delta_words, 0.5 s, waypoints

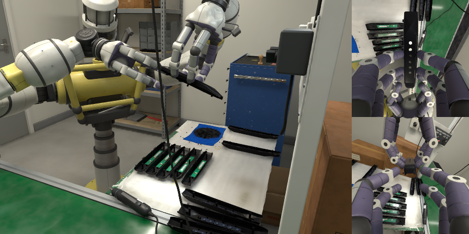R -64 186 902, 82 28 -50, -38 -39 -84, 59, tips 29 -42 235, 29 42 235, -29 42 235, -29 -42 235. L 38 178 862, -35 90 -27, -37 -40 -84, 35, tips 29 30 233, 29 -31 234, -29 -31 234, -29 31 234. Camera 533, 0 35 94, 100 -1 0

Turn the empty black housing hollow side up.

R right 16 down 4 near 11 tipright 1 open 1t500500500i500500500m500500500r500500500 L up 1 tipaway 0 close 14t500494499i500511497m500511497r500489497
